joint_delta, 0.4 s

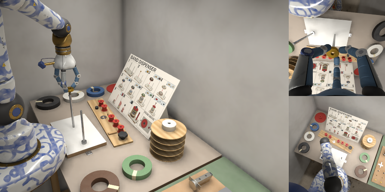R joints -30 -3 6 126 1 58 -29, 304 185 222, -2 0 -100, 43 90 -1, 28, tips 0 -26 146, 12 7 142, -22 13 146. Torso joints 582. Base. Camera 55 -776 676, 50 74 -46, 84 -54 4

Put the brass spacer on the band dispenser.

R495518508524481457524485t500508497i500500500m507490496
